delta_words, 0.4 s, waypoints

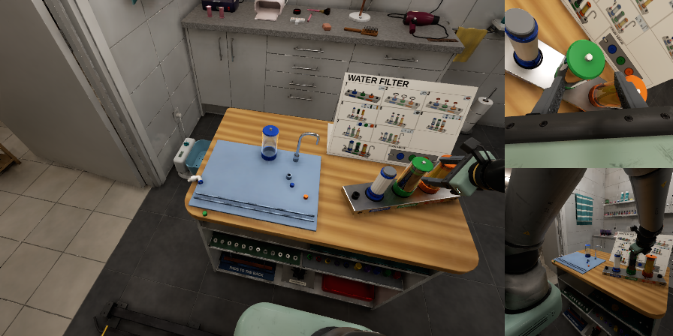R 518 540 442, -12 72 68, 70 -43 57, 68. Base. Camera 712, 0 77 64, 100 0 0

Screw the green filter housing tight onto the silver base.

R right 4 up 12 tipaway 3 ccw 12 tipright 30 B500500500
